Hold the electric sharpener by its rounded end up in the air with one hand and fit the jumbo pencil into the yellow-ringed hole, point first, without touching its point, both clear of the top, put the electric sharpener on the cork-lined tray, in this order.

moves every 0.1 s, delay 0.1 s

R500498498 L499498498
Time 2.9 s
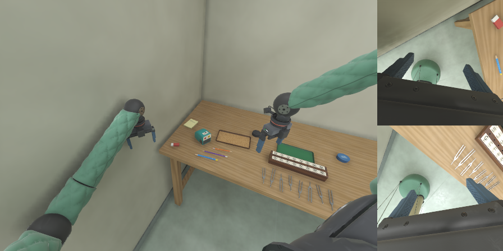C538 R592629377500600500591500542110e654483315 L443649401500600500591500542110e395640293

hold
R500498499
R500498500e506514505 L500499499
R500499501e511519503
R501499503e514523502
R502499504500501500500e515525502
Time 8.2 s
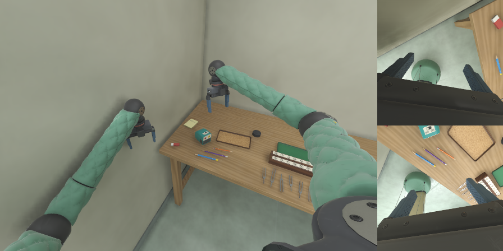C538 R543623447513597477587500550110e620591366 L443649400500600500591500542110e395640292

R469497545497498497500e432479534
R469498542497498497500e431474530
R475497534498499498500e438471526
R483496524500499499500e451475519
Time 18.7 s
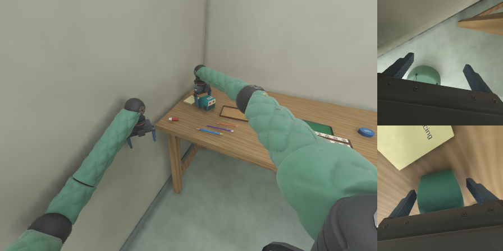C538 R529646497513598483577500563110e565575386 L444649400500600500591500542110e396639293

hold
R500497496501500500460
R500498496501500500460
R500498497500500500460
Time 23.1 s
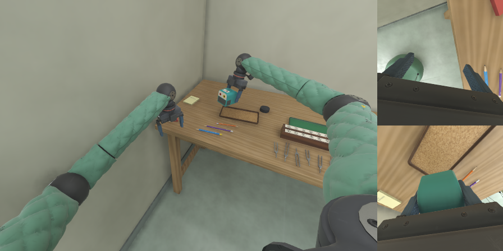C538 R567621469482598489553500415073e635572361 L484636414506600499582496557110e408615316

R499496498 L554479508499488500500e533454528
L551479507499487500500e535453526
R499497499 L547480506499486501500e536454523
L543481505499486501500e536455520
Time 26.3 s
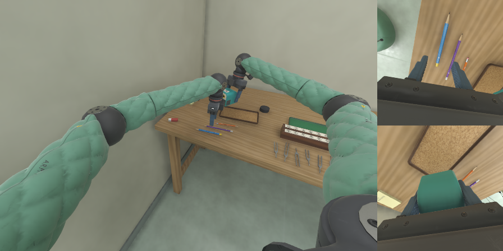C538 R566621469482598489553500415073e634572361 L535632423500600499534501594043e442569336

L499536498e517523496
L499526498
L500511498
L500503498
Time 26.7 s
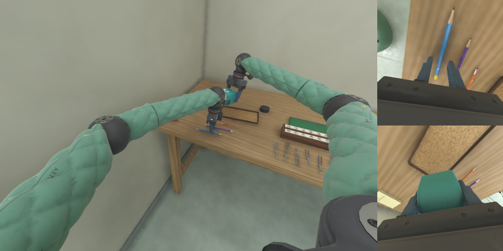C538 R566621469482598489553500415073e634572361 L535646423500600499534501594033e443577335

hold
hold
L499501499
L499504499
L499506499
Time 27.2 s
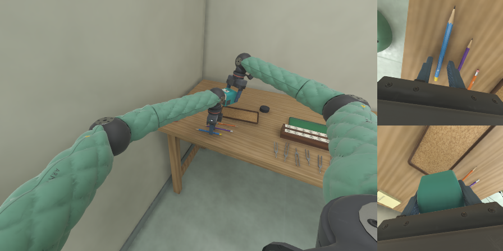C538 R566620469482598489553500415073e634572361 L535648423500600500534501594033e444578335

L500505498
L500502498
hold
L499498498501500500467
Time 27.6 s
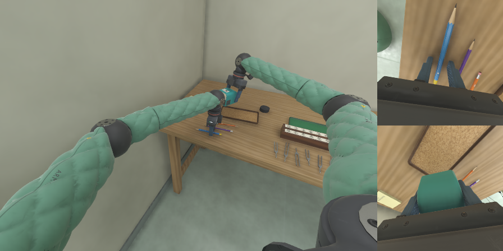C538 R566621469482598489553500415073e634572361 L535650423500600500534501594033e444579335

hold
hold
L500498499
hold
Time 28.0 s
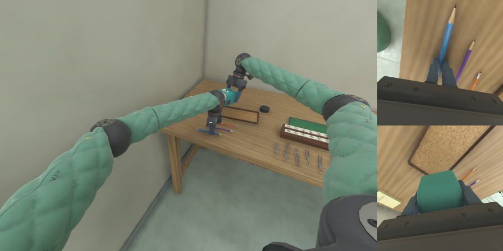C538 R566621469482598489553500415073e634572361 L535650423500600500534500594010e444579335

hold
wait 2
L499485498
L499470498500501500500
L496461498500509500500e505482503
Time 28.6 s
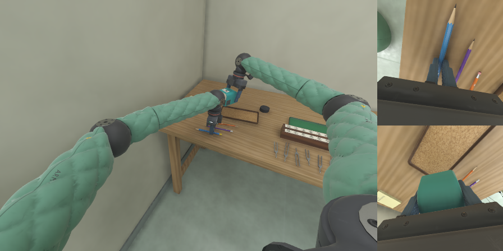C538 R566621469482598489553500415073e634572361 L535648423500600500534500594009e443578335

L494460498500519500500e503480503
L490468499500527500500e503486503
L489478498499532500500e502491501
L488485498499534500500
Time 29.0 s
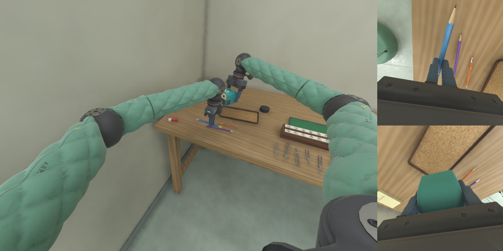C538 R566620469482598489553501415073e634572361 L533633423500600501555500584009e439570336

L488485498500534500500
L488485498500534500500
L488485498500534500500
L489485498500534500500e502493501
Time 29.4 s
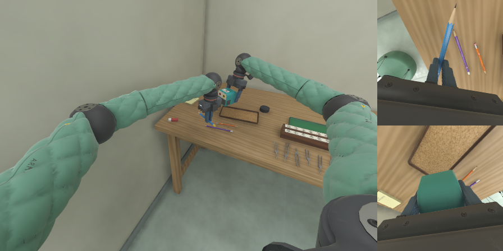C538 R566621469482598489553500415073e634572361 L528628423500600500588500547009e434567336

L489485498500534500500
L488484499500534500500
R499497497 L488485498500534500500
R493498489 L488485498500534500500e502495501
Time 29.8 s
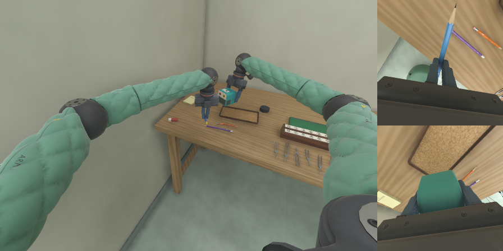C538 R566620469482598489553500415073e634572361 L523622423500600500600500500009e429563336

R486499479 L488485497500535500500e501493501
R480499471 L488484498500534500500
R478500467499500501500 L489485498500534500500
R480500471 L489485498500533500500
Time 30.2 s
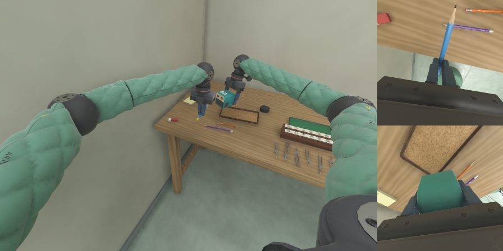C538 R561621462482598490553501415073e638573359 L518617423500600500588500452009e425559335

R485499478 L490487498500531500500
R491498487 L495489501500524500500e510497502
R496498494 L501492502500517500500e516496503
L503495501500509500500e517500503
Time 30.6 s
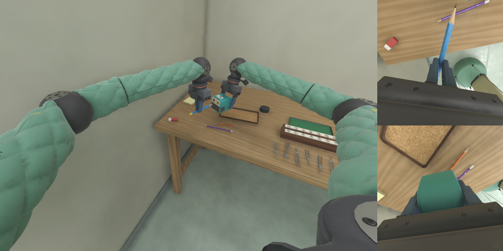C538 R555622453481598489553500415073e641573356 L515612423500600500560500420009e422556335

hold
R499497498500499500500
R499497498
L499498499
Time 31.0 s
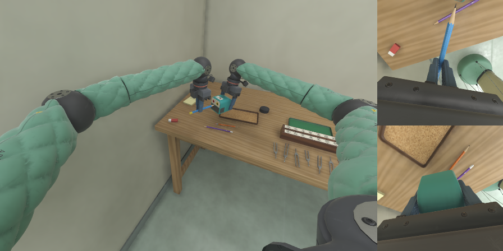C538 R555623453481598488554500416073e640574356 L516612424500600500553500415009e423556335

hold
hold
L507498502
L514498507
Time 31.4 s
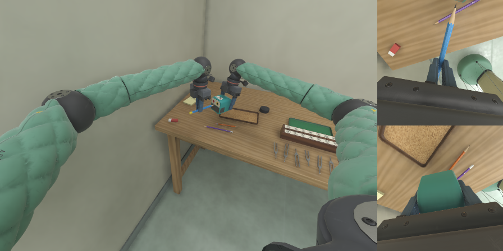C538 R555623453481598488554500416073e641574356 L516612424500600500553500415009e423556335

L518498509
L517498509
L516497508
L513497507
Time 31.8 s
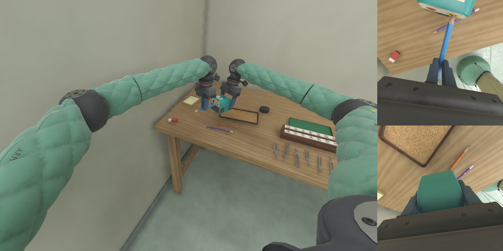C538 R555623453481598488554500416073e640574356 L523612428500600499553499415009e433557336

L512497505
L509498504
L505498502501500500500
L502498500
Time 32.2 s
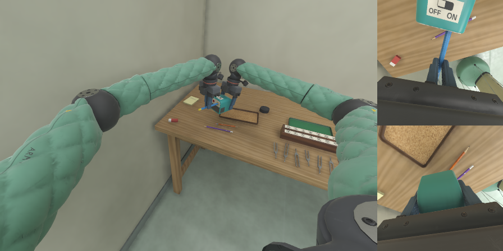C538 R555623453481598488554500416073e640574356 L528612431500600499553499415009e440556337

L500498498
L499498497
L499498497
L499498498
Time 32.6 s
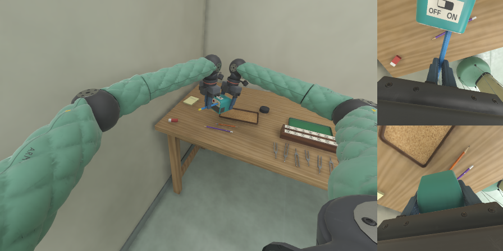C538 R555623453481598488554500416073e640574356 L527612431500600500553500415009e440556337

hold
hold
L500498498500500500524
hold
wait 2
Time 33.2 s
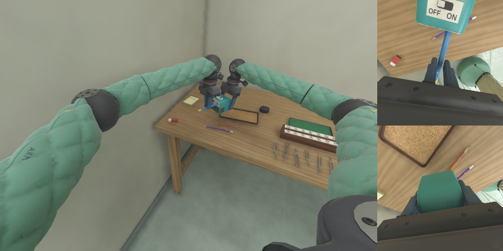C538 R555623453481598488554500416073e640574356 L527612431500600500553500415026e440556337

hold
hold
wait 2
L499489498
L499478498e513491500
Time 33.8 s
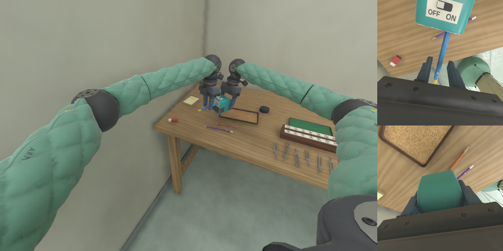C538 R555623453482598488554500416073e640574356 L527612431500600500553500415033e440557337

L500469498e515485500
R500497499500501501500 L500466498
R505497501499503502500 L500469499
R511500503498506503500 L499476499
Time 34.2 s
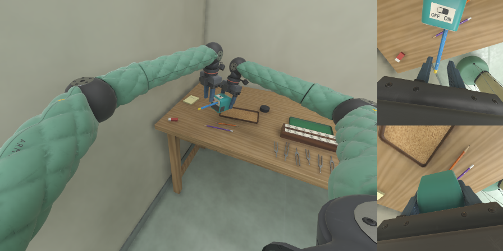C538 R555622453481597488553500415073e641573356 L527598431500600500553500415033e440549337

R517502506497509505500e501501498 L499488498
R522504507497512507500
R525503509497514508500
R525504508498515507500
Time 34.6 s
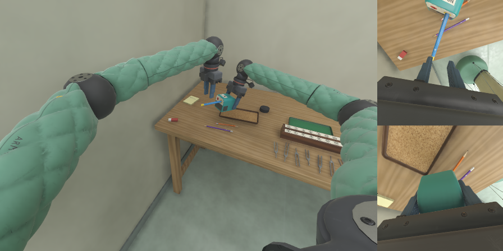C538 R563624456472595488540500409073e643573354 L527595431500600500553500415033e440546337

R523504508499516505500
R522504507499516503500
R521503507500517502500
R519501506500517501500
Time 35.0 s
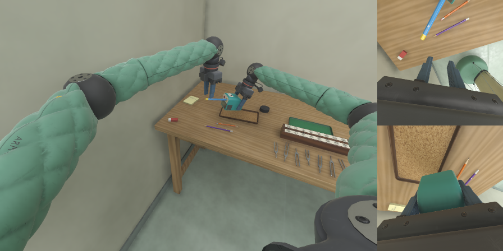C538 R572627460463593493519500402073e648573349 L527595431500600500553500415033e440546337

R518502505500516500500
R517502505500515500500
R517501505501515499500
R517501504500516499500
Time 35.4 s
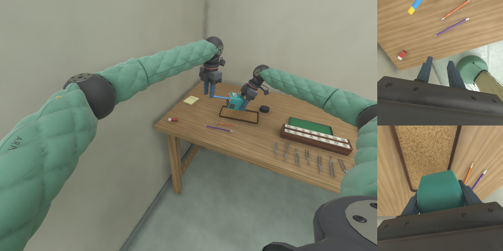C538 R580629463463593502495500400073e652572346 L527595431500600500553500415033e440546337

R516503504500515499500
R516505504500515498500
R514512504499513496500
R511518503498510494500
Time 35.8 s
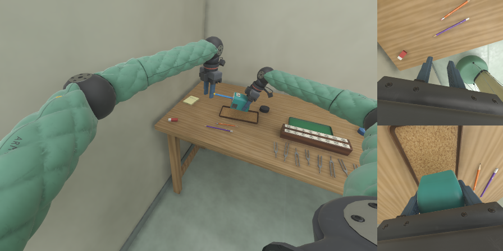C538 R587632465467594509473500404073e655571343 L527595431500600500553500415033e440546337

R505523501498506492500
R501522500498502492500e484510515
R498518499498500494500
R499510499
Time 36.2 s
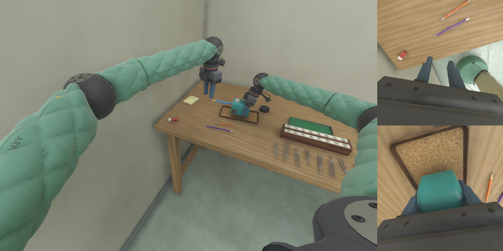C538 R589643466478597508466500406073e652573345 L527595431500600500553500415033e440546337

R500507498
R500506498
R500503498 L500498498
hold
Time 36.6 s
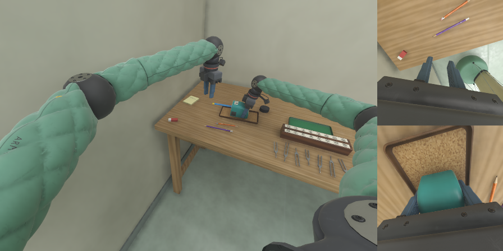C538 R589646466479598508466500406073e651574346 L527594431500600500553500415033e440546337

hold
hold
R499502499
hold
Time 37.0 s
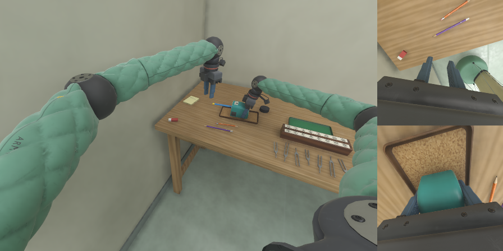C538 R589646467479597508466500406073e651574347 L527595431500600500553500415033e441546338

R499503499500500499521 L499498498
hold
hold
hold
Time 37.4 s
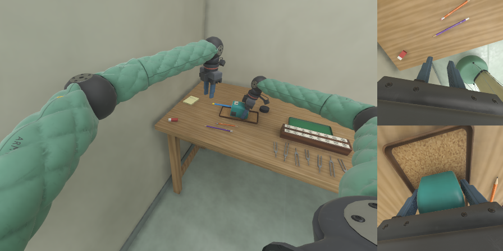C538 R589647467479598507466500406094e651575347 L527595431500600500553500415033e440546337

R499497498 L499497498
hold
R501490497
R504480497
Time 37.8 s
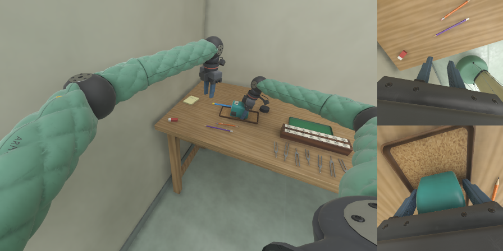C538 R589647466480598507466500406094e651575346 L527594431500600500553500415033e440546337

R506468497
R507458496
R507452496
R505449496
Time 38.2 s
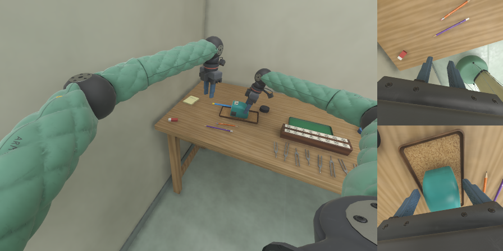C538 R591634465480598508466500406094e653571344 L527595431500600500553500415033e440546337

R504455497
R502465498e495494506
R500478499
R499488499
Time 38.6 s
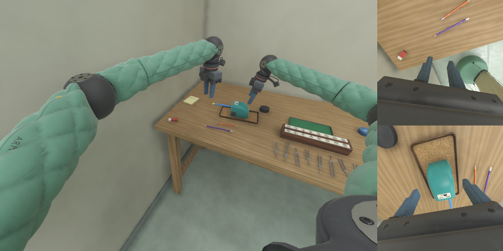C538 R593618465480598508466500406094e655567343 L527595431500600500553500415033e440546337

hold
hold
hold
hold
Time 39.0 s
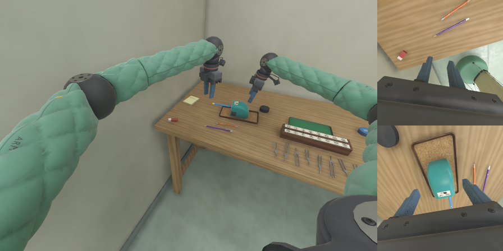C538 R593616465480598507466500406094e655566343 L527595431500600500553500415033e440546337

hold
R500498499
hold
hold
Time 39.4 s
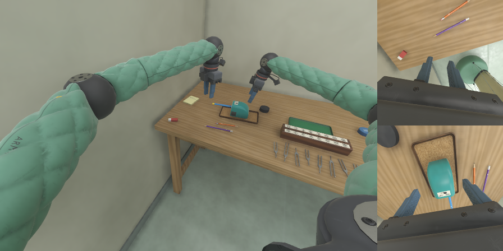C538 R593616465480598507466500406094e655566344 L527595431500600500553500415033e440546337

done
